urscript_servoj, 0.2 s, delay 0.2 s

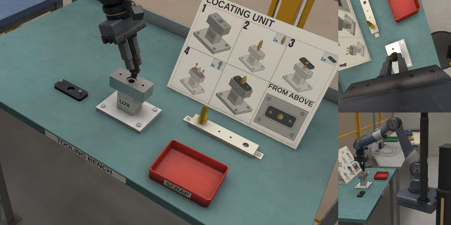R joints -17 34 79 -25 66 -83, 553 67 174, 17 -35 -92, -93 -36 -4, 19. Torso joints 523. Base. Camera 127 -593 723, 49 56 -67, 82 -56 13
servoj([-0.3052, 0.5901, 1.3738, -0.4328, 1.1507, -1.4561])
rq_move(211)
set_torso([0.523])
set_base([0.000, 0.000, 0.0000])

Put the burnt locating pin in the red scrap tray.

servoj([0.0263, 0.5097, 1.4731, -0.0525, 0.9483, -1.4667])
rq_move(255)
